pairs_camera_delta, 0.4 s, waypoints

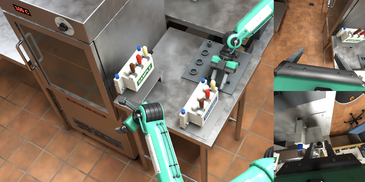R 360 -29 1728, -26 93 27, 83 36 -42, 38. L -32 108 1468, -37 15 92, 64 -67 37, 110. Camera 2398, -15 -58 -80

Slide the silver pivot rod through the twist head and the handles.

R: position x=+8 y=-30 z=-10 rotation rx=-0.4 ry=-0.1 rz=+0.1 grip=+22 | L: position x=+0 y=+0 z=+0
